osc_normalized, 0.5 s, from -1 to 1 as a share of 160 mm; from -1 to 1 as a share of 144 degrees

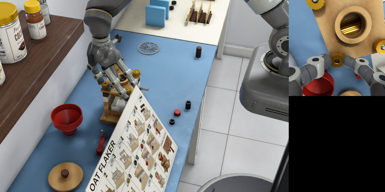R 638 131 172, 0 0 -100, -97 26 0, 19, tips 0 -22 175, 30 126 156, 0 20 177, -30 125 156. Base. Camera 89 1090 1098, 28 -68 -67, -93 -38 -1

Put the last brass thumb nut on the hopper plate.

[-0.003, 0.012, 0.017, 0.001, 0.002, -0.284, 0.95, 0.000, 0.000, 0.000, 0.000, 0.000, 0.000, 0.000, 0.000, 0.000, 0.000, 0.000, 0.000, 0.000, 0.000, 0.000]
